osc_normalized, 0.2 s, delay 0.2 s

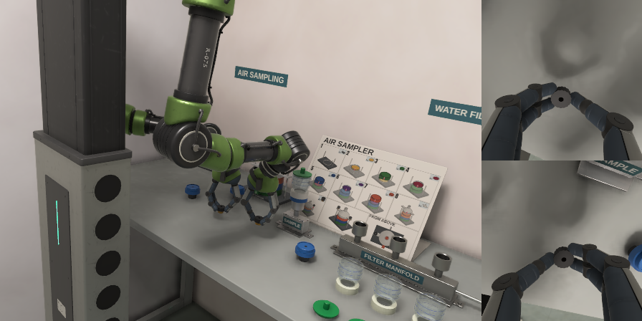R 316 -199 74, 0 0 -100, 40 -91 -1, 16, tips 0 -17 145, 12 17 146, -12 17 146. L 316 -45 51, -3 6 -100, 46 -88 -6, 16, tips 0 18 145, 12 -15 146, -12 -15 146. Base. Camera -529 -871 582, 71 64 -30, 69 -72 9

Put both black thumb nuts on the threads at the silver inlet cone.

[0.065, 0.053, -0.020, -0.029, -0.039, 0.209, 0.98, 0.000, 0.000, 0.000, 0.000, 0.000, 0.000, 0.000, 0.000, 0.000, 0.220, 0.107, 0.103, 0.000, -0.001, 0.068, 0.98, 0.000, 0.000, 0.000, 0.000, 0.000, 0.000, 0.000, 0.000, 0.000, 0.000, 0.000, 0.000]
